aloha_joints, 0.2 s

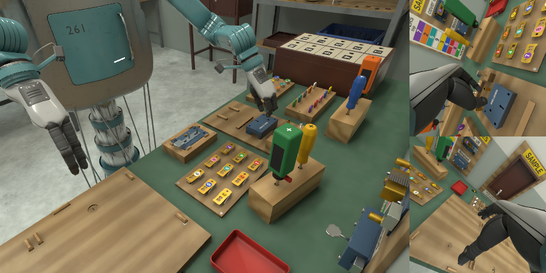R joints 29 36 -27 135 25 -104 43, 424 -209 1005, 0 0 -100, 100 0 0, 96, tips 15 -12 123, 21 106 124, 4 106 125. L joints 25 41 -27 106 23 -74 12, 503 316 896, 1 27 -96, -97 24 6, 8, tips 15 -30 125, 15 -63 125, 6 -44 74. Torso joints 364. Base. Camera 884 -252 1317, -60 51 -61, 67 75 -3
[0.442, 0.708, -0.467, 1.842, 0.408, -1.296, 0.215, 0.08, 0.015, -0.030, 0.125, 0.015, -0.063, 0.125, 0.006, -0.044, 0.074, 0.501, 0.622, -0.464, 2.352, 0.432, -1.807, 0.759, 1.00, 0.015, -0.012, 0.123, 0.021, 0.106, 0.124, 0.004, 0.106, 0.125, 0.364, 0.000, 0.000, 0.000]

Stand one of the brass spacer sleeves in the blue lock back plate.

[0.457, 0.689, -0.443, 1.757, 0.306, -1.300, 0.295, 0.09, 0.015, -0.030, 0.124, 0.016, -0.064, 0.125, 0.006, -0.043, 0.075, 0.501, 0.622, -0.464, 2.352, 0.431, -1.807, 0.759, 1.00, 0.015, -0.012, 0.123, 0.021, 0.106, 0.124, 0.004, 0.106, 0.125, 0.364, 0.000, 0.000, 0.000]
